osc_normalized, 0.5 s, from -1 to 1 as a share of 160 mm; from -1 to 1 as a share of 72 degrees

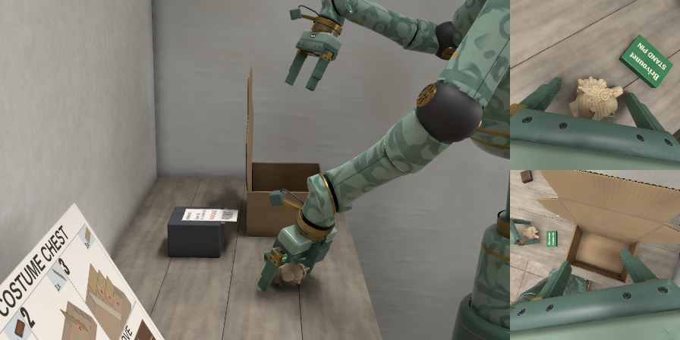R 512 -218 1111, 35 33 -88, 69 -72 0, 85. L 442 180 800, 41 -24 -88, -49 -87 1, 110. Base. Camera 143 1423 1345, 27 -93 -26, -96 -28 0

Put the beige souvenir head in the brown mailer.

[0.000, 0.000, 0.000, 0.000, 0.000, 0.000, -0.55, -0.002, -0.002, -0.002, 0.000, 0.000, 0.000, 0.34, 0.000, 0.000, 0.000]
